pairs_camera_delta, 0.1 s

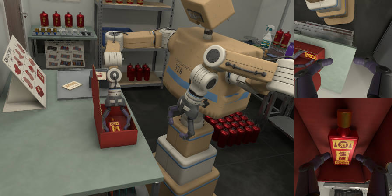R -137 136 1094, 4 100 3, 95 -5 30, 65, tips 0 -41 145, 0 41 143. L 105 119 896, -32 78 54, 47 62 -62, 48, tips 0 33 130, 0 -32 131. Base. Camera 685, 10 -88 -47

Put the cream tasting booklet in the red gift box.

R: position x=+12 y=-44 z=-21 rotation rx=-0.3 ry=+0.1 rz=-0.3 grip=+2 thumb thumb_x=+0 thumb_y=+0 thumb_z=-1 index index_x=+0 index_y=+1 index_z=+2 | L: position x=+0 y=+0 z=+0 grip=-1 thumb thumb_x=+0 thumb_y=+0 thumb_z=+0 index index_x=+0 index_y=+0 index_z=+0 | base forward=+0 left=+0 turn_left=+0.0
